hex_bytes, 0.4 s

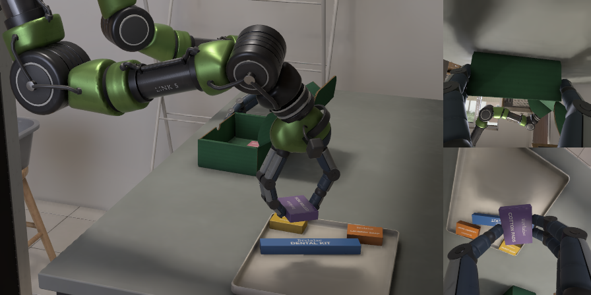R 121 451 986, 0 100 0, -97 0 -26, 39, tips 0 -28 145, 12 28 147, -12 28 147. L 97 518 1554, -28 56 -78, 94 0 -34, 126, tips 0 74 145, 12 -72 147, -12 -75 145. Base. Camera 558, 1 35 94, 100 -2 0

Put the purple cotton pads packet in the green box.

37481280380680C5E4CD680080080080080080080080080080080080080080080014C800800800800800800800800800800800800
